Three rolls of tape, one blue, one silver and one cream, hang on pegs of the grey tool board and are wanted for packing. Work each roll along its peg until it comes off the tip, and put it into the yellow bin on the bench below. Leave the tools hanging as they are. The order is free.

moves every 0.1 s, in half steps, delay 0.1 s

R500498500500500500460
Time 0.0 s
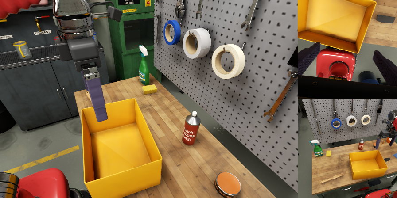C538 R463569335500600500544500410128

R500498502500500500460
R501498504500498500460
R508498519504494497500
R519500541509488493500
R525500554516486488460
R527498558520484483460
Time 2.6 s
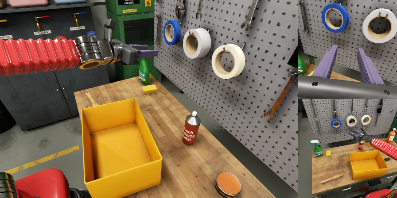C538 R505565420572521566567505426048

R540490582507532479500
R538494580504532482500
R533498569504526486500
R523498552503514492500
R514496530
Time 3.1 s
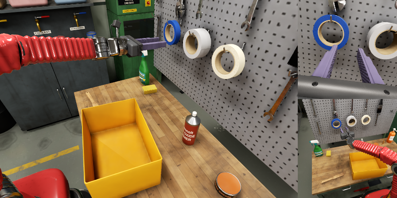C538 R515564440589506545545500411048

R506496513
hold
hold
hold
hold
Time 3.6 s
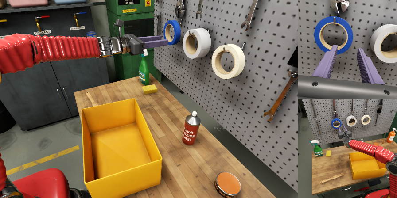C538 R516564443589505545545500411048

R498496500
R498494500
hold
hold
hold
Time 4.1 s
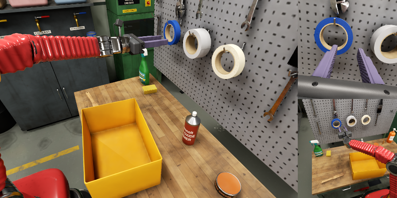C538 R516564443589505545545500411048

R511494506
R527488512
R542486520
R551482525
R551488525
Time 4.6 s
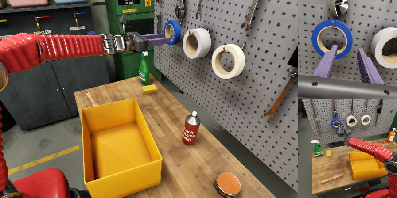C538 R523562446589505545545500411048

R544494520
R534498517
R526498514
hold
R504498503
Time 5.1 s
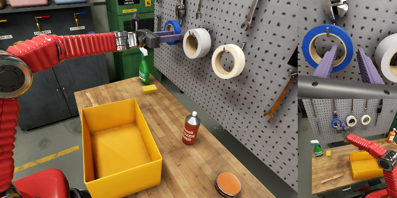C538 R533561451589505545545500411048

hold
R500498500500502500460
R498496498500502500460
R498498500500500500460
hold
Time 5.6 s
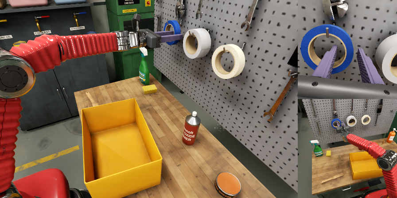C538 R534561451590505544544500410045

R500498498500500500460
hold
R498496500
hold
hold
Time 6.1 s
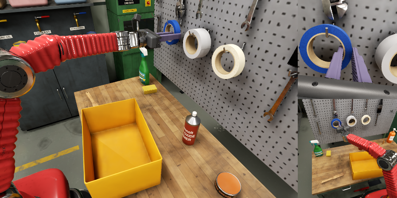C538 R534561451590505544544500410019

hold
hold
hold
R498486500
R496476497
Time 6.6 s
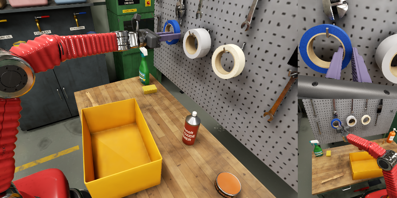C538 R533561451590505544544500410019

R491466495
R483466490
R468476484
R455488478
R445494473
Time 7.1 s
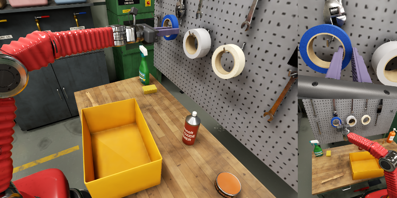C538 R528554448589505544544500410019

R445496473
R457496476
R470498484
hold
R496498499
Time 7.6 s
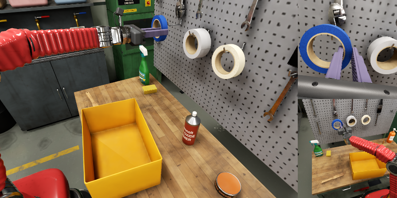C538 R517554443589505544544500410019

R500498500
hold
R498498498
R493502489500498500500
R483510474500496502500
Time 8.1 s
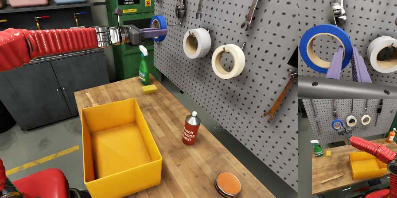C538 R516554442589505544545500410019

R468520451499490506500
R455532431499484510500
R448538420502478514500
R446542418503476521500
R448542422501480522500
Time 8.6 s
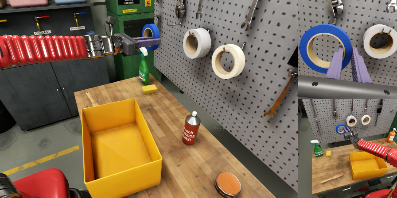C538 R506563426581512557557505418019

R453538429499484522500
R453540427499486524500
R450546419499488526500
R450548419496490528500
R457548426494494527500
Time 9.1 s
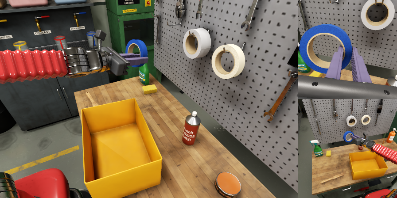C538 R491574406568528568566518427019

R461550430490498527500
R463558432488500529500
R464568437485502534500
R471574448481502536500
R475576458479504534500
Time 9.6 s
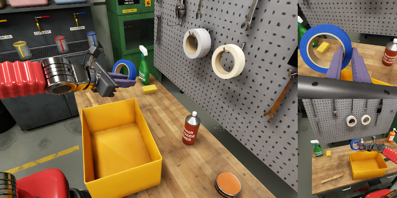C538 R480591387555553565560528425019

R482574469479504534500
R485572478479504534500
R490572485478504531500
R491570489476504529500
R493568493474504529500
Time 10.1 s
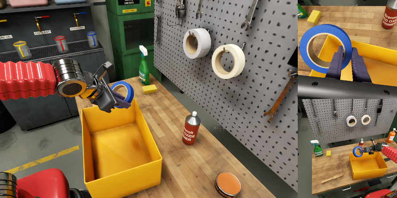C538 R475612380537579549548529417019

R493566495474504529500
R493564493472504527500
R493564493473504525500
R493562491471506522500
R493562491469506522500
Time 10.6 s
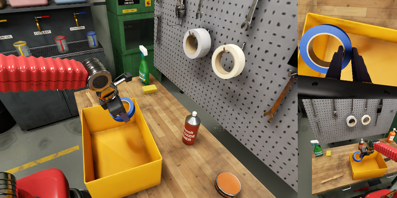C538 R474630378516595525538517409019

R493568491469504520500
R495580491471504518500
R495592495482504514500
R496598497493502507500
R498582500
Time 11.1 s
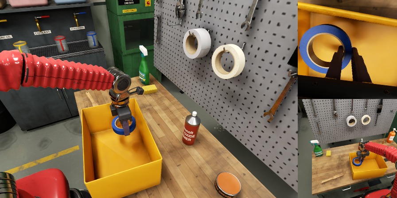C538 R472653376500600501533501406019

R500560500
R500542500500500500500
R498530498
R498516500
hold
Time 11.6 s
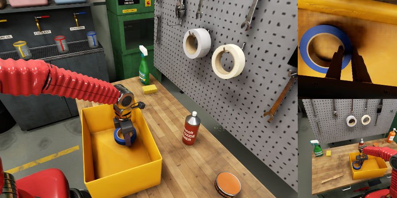C538 R472667376500600500533500406019

hold
hold
R500500500
R500504500
R500504500
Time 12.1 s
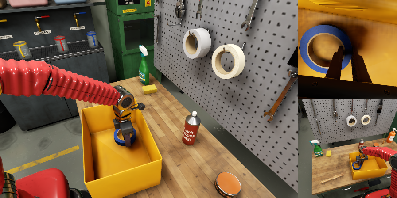C538 R472668376500600500533500406019

hold
hold
R500498500500500500515
R500496500
hold
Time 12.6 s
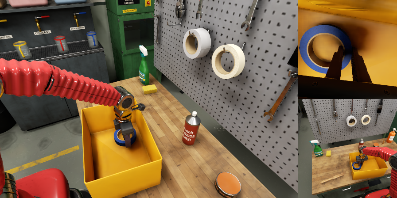C538 R472668376499600500533500406019

R500496500500500498500
hold
hold
hold
hold
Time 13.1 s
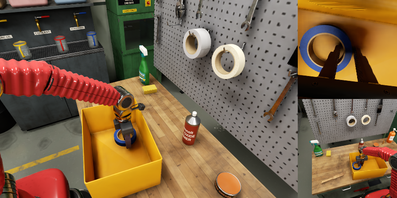C538 R472668376500600500533500406034

hold
R498486500500500500514
R500468500
R500436500
R500410500502498498500
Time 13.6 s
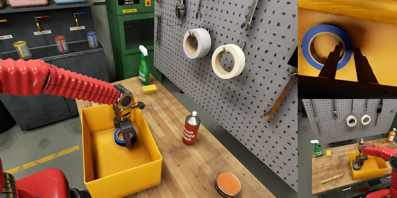C538 R472664376500600500533500406035

R502400502511498491500
R505404505522498485500
R505416507527496481500
R507426509529494480500
R505430509529494478500
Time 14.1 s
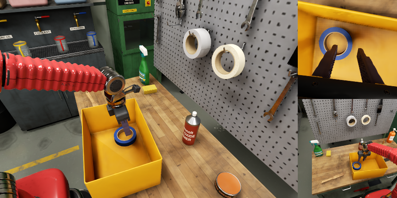C538 R473639377512598517536512408048

R505430507529494476500
R507428507528494473500
R507428509528494471500
R507426507526496471500
R509424507524496471500
